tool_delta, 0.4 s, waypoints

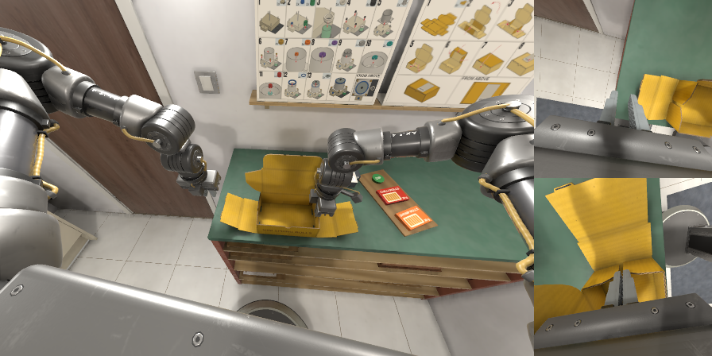R 180 559 319, 0 100 0, -10 0 -100, 3. L -198 498 360, 2 98 20, 100 -1 -8, 20. Base. Camera 626, 0 76 65, 100 0 0

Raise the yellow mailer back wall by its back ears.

R501499507500500500504 L498503520500500500500 B500500500
